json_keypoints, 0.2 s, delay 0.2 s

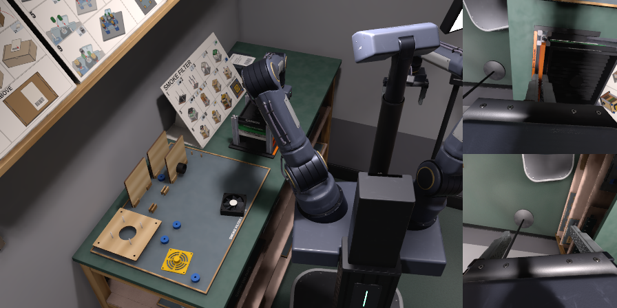R 362 -105 274, 0 0 -100, 0 100 0, 110. L 406 328 157, 0 0 -100, 26 97 0, 5. Base. Camera -1021 200 1345, 70 15 -70, 15 -99 -7
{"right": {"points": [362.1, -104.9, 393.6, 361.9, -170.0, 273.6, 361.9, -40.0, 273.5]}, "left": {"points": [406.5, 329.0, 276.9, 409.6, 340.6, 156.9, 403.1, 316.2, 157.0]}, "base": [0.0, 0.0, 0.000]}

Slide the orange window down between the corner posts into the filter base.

{"right": {"points": [361.8, -105.4, 393.6, 361.7, -170.4, 273.6, 361.7, -40.4, 273.5]}, "left": {"points": [406.5, 329.1, 277.2, 410.7, 345.7, 157.0, 401.4, 310.8, 157.3]}}
